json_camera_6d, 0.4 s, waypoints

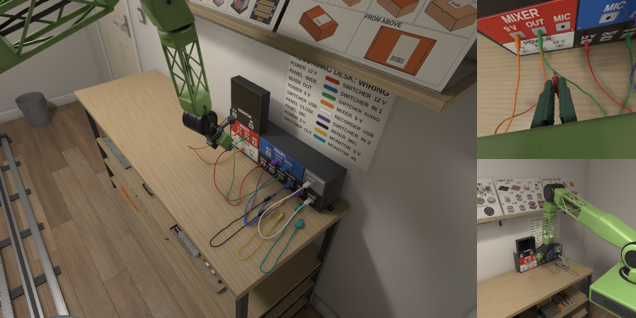R -34 -43 1194, 39 36 85, 72 46 -52, 9. Base. Camera 1676, 1 -76 -65
{"arm": {"position": [-0.034, -0.043, 1.194], "rotation": [0.577, -0.812, 0.084, 0.720, 0.457, -0.522], "gripper": 0.009}, "base": [0.000, 0.000, 0.000]}

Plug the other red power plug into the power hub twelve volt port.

{"arm": {"position": [0.019, -0.013, 1.266], "rotation": [0.636, -0.771, 0.029, 0.635, 0.502, -0.587], "gripper": 0.000}, "base": [0.000, 0.000, 0.000]}
